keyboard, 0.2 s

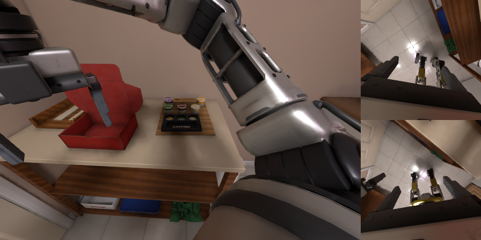R -188 136 148, 0 100 0, 72 0 69, 110. L -366 264 4, 0 100 0, 72 0 70, 110. Base. Head -44 36. Camera 445, 0 59 81, 100 0 0

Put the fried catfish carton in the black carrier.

B 8 0 0.6
